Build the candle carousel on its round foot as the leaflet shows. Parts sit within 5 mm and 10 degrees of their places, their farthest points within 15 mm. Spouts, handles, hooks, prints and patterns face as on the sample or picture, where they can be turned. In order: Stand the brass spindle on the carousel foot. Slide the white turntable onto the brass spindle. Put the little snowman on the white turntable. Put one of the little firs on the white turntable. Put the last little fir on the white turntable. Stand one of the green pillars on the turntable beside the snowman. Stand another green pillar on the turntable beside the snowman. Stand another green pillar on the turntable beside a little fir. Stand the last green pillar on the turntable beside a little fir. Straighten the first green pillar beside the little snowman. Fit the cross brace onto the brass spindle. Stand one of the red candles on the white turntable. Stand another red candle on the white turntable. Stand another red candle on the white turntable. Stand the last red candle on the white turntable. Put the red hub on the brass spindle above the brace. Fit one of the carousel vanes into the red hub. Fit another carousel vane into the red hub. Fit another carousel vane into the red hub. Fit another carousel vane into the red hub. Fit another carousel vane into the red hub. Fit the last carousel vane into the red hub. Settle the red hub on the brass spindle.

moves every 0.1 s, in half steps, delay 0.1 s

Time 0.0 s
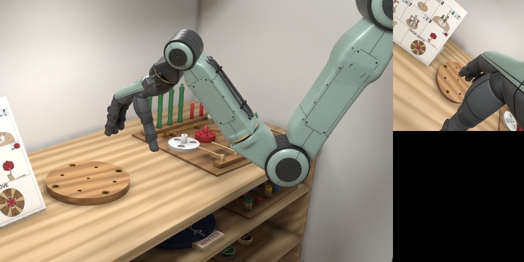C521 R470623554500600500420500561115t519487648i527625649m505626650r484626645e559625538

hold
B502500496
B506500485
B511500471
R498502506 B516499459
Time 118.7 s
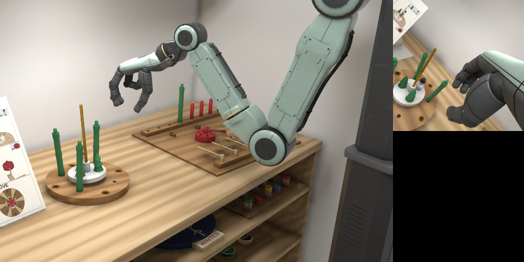C521 R464623620483598506410483540038t519527648i531585650m508585649r487549579e557630579

R544506618500520497500
R542506617500520497500
R541506618500520497500
R539506620501518496500
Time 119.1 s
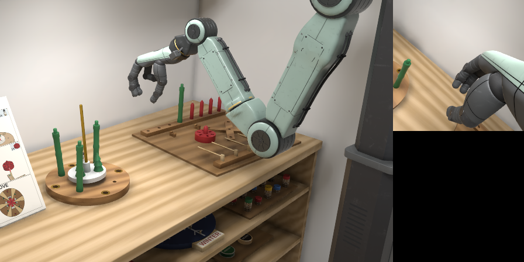C521 R474624647486599507416485553038t519527648i531585650m508585649r487549579e557628588

R538508619501518496500
R538508616500520497500
R539508617500520497500
R538508619501520499500
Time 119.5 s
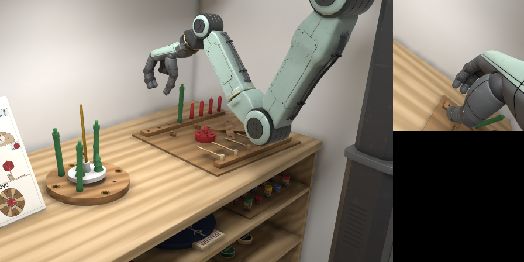C521 R482626673490599507425488564038t519527648i531585650m508585649r487549579e556624600

R537510620501520499500
R535512619500522497500
R537512617500524497500
R536512614500526497500
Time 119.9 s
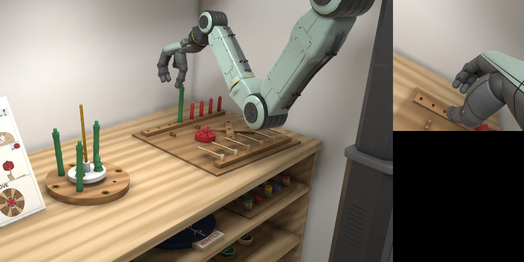C521 R491628699493599507436490576038t519527648i531585650m508585649r487549579e555617613

R531510599498528496500
R523510578498530496500
R512514549497524497500
R504518522497516497500
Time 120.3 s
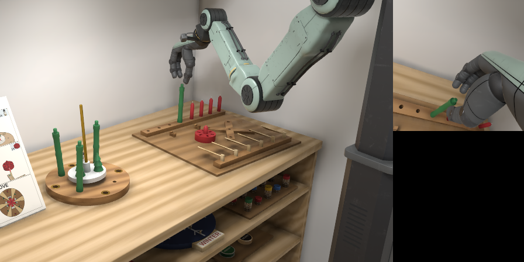C521 R497631719497600505453494588038t519527648i531585650m508585649r487549579e553610622

R502512507
R500502500501502501500
R499500499501502501500
hold
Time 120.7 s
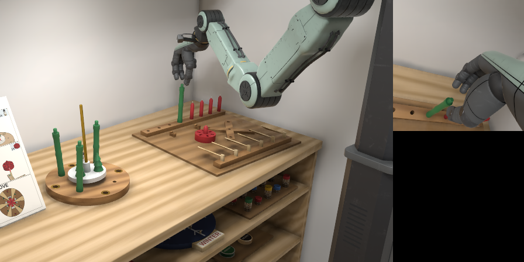C521 R498633721497600504457495590038t519527648i531585650m508585649r487549579e552610622

hold
R500512500i500499500m500499500
R500524500t500504500i500496500m500496500
R500536497
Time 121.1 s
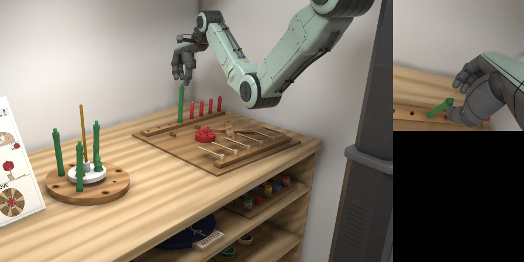C521 R498635721497600505458495590038t519527648i531584650m508584649r487549579e553611621

R499542499i500496500m500496500
R500542500t500503500i500496500m500496500
R500534500i500496500m500496500
R500522500t500503500i500496500m500496500
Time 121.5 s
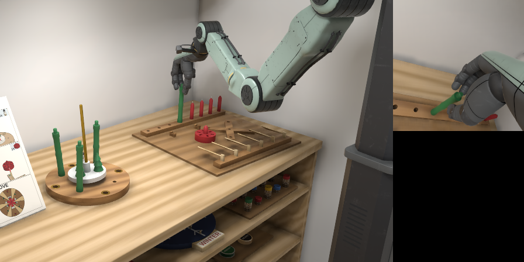C521 R498644721497600505458495590027t519532648i531579650m508579649r487549579e554612619

R500512500i500496500m500496500
R500506500t500503500i500496500m500496500
Rt500503500i500496500m500496500
Rt500503500i500496500m500496500
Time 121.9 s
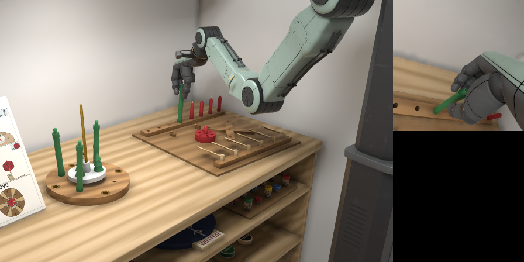C521 R498646721497600505458494590019t519535648i531574650m508574649r487549579e554613619

Rt500503500i500496500m500496500
Rt500503500i500496500m500496500
Rt500503500i500495500m500496500
Rt500499500i500495500m500495500
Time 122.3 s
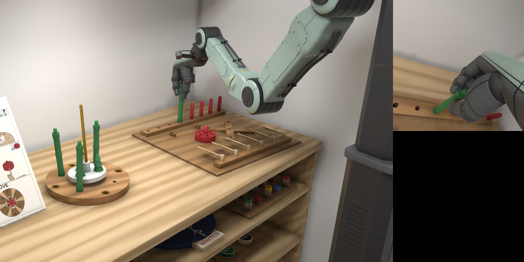C521 R498646721497600505458494590012t520538648i531569650m508569650r487549579e554613619

R500498500t500504499i499498499m500499499
R500494500t501514496i498496497m499496497r500500497
R500486500t502523493i498493497m499493496
R500478500t503522493i498491497m499491496r500500496
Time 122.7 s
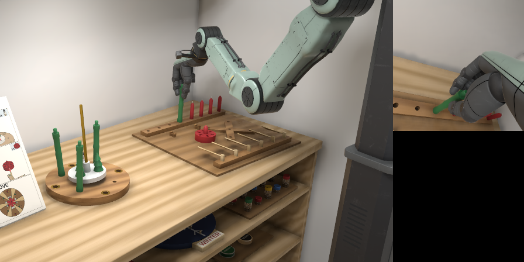C521 R498645721497600505458495590009t519540648i530568649m508567649r487549578e554613619

R500476500i498488496r500500497
R501484499i498487495m500491496r500500497
Rt502519493r500500497
Rr500501497
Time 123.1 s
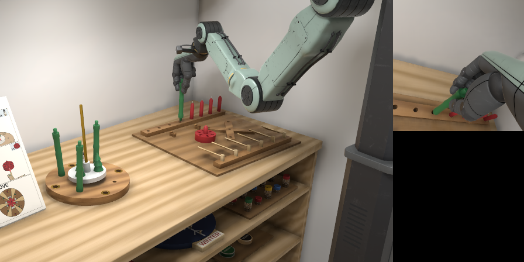C521 R498641721497600505458494590007t520541648i531568650m508567649r487549574e553612620

hold
R499498499500498500500r500501497
R495490490500494500500
R490482478500488500500r500501497
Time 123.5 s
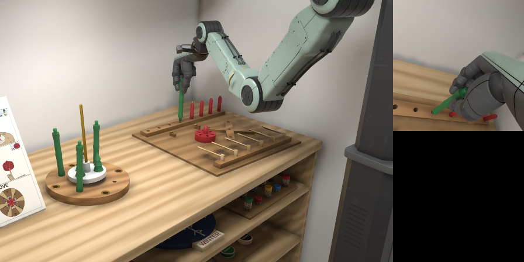C521 R498641720497600505457495590007t520541648i532568650m508567649r487550570e553612620

R480486444500480500500
R470492411501476501500
R462498390501476501500
R459500379499476501500
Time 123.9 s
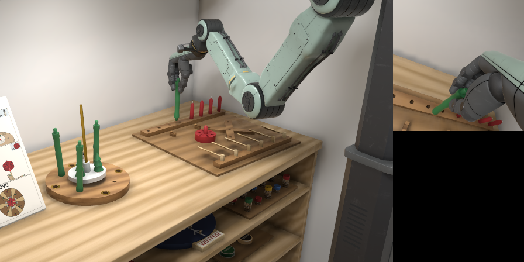C521 R492638706496600506444493582007t520541648i532568650m508567649r487551568e555619610

R457500375497478500500
R457502375497480500500
R457502375497482500500
R457502375497482500500
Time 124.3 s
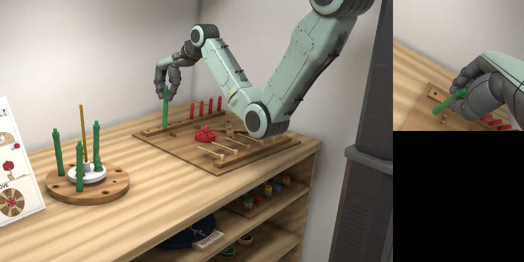C521 R483638678495600505431493572007t520541648i532568650m508567649r487551568e556625595

R457502375497482500500
R457504372497482500500
R456502373497482500500
R457502375497482500500
